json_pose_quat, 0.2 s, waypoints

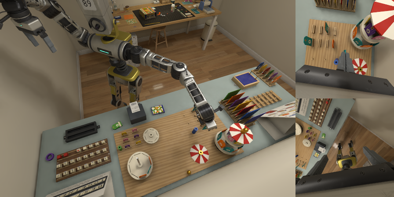R 398 -66 565, 0 0 -100, 0 -100 0, 110. L 232 792 178, -27 35 -90, 79 61 0, 1. Base. Camera 681 620 921, -51 -27 -82, -44 90 -2
{"right": {"position": [0.398, -0.066, 0.565], "rotation": [0.001, -1.000, 0.001, -0.001], "gripper": 0.110}, "left": {"position": [0.232, 0.792, 0.178], "rotation": [0.201, -0.432, -0.874, -0.098], "gripper": 0.001}, "base": [0.000, 0.000, 0.000]}

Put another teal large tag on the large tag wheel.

{"right": {"position": [0.398, -0.067, 0.565]}, "left": {"position": [0.284, 0.767, 0.178], "rotation": [0.201, -0.472, -0.851, -0.112], "gripper": 0.000}}
